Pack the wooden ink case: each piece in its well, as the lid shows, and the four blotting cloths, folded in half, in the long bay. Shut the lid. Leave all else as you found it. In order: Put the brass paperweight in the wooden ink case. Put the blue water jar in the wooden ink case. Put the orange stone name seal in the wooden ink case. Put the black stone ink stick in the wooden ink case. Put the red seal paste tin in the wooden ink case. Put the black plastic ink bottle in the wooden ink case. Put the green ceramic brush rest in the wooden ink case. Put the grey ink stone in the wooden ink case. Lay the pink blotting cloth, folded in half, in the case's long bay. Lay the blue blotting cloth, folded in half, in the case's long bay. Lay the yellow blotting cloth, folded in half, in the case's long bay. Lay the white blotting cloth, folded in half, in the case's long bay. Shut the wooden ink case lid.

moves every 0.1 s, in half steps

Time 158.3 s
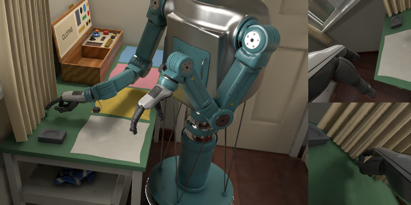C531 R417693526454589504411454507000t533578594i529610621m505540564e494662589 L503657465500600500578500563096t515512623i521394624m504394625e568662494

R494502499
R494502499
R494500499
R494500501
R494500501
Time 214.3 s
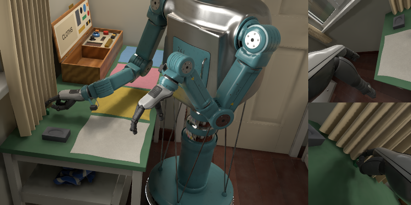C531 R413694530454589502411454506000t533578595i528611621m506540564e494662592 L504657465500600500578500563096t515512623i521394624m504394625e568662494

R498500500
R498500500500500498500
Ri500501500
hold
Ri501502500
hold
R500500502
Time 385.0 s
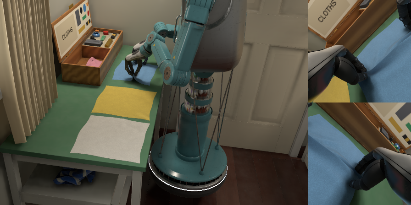C531 R491693666499600500401499516028t515516624i521561625m504558625e583649691 L484687619498600500598502482000t515470624i522457623m505456624e532650545

Ri500495500m500495500
Ri500495500m500495500
Ri500495500m500494500
Ri500495500m500494500
R504506501i500495500m500499499
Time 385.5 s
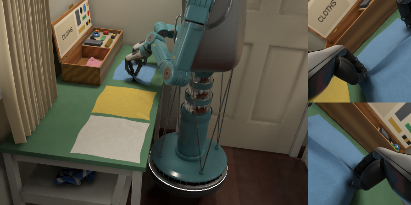C531 R491693666499600500401499516021t515517624i521554626m504553626e583649691 L484687619498600500598502482000t515470624i522457623m505456624e532650545

Ri500494499
Ri500494499
Rt500507500i500498499m500497500
Rt501512499i499496498m500496499
Rt501517497i499493497m500494498
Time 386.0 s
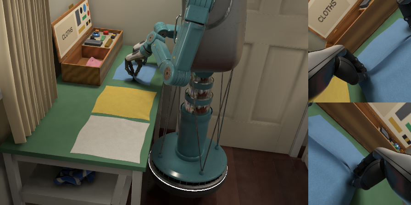C531 R492693666499600500401499516014t515520624i521548625m504550625e583649691 L484687619498600500598502482000t515470624i522457623m505456624e532650545

Rt501517497i499493497m500494498
Rt501514497i500494498
Rt501510498m500497499
Rt501510498i500494498m500497500
Rt501511498
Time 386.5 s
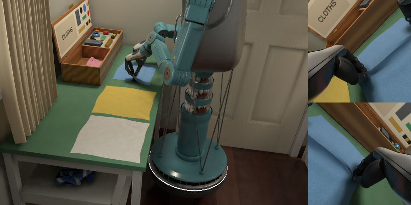C531 R492693666499600500401499516000t515529623i521544623m504545623e583649691 L484687619498600500598502482000t515470624i522457623m505456624e532650545

Rt501512497
Rt501513497
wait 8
R500500500 L500496500
R500494500 L498492500
R498486498 L498486498
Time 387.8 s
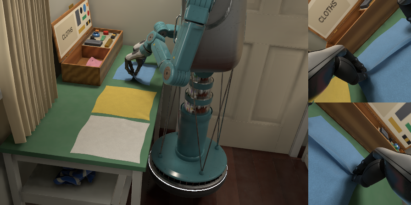C531 R492692666499600500401499516000t515530624i522544623m504544624e583649691 L484686619498600500598502482000t515470624i522456623m505456624e532650545

R498478498 L498482498
R498472498 L497478495
R496468497 L496474497
R496466497 L497472495
R496466497 L495472495
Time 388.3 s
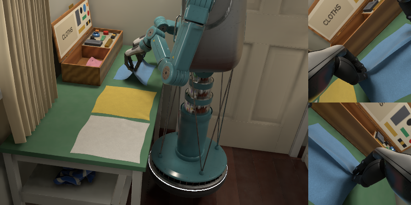C531 R491685665499600500401499516000t515530624i522544623m504544624e582649690 L484681618498600500598502482000t515470624i522456623m505456624e530650545

R497468495 L493474493
R495470495 L493476493
R493470493 L491478491
R491472493 L490476488500498500500
R489472490 L488478486
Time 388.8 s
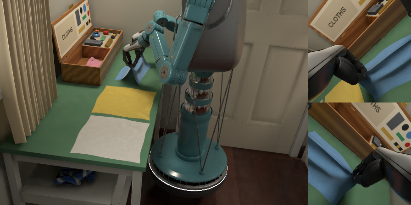C531 R489676663499600500401499516000t515530624i522544623m504544624e578651688 L481673615498600501599502483000t515470624i522456623m505456624e528649545

R488472488500498500500e467504507 L488478486498498498500
R486474486e458502520 L488480486498498498500
R484476487500498498500e458502512 L488480486
R484476485e462502496 L486480484500498500500
R483476481500498500500e462502500 L487480482500496500500
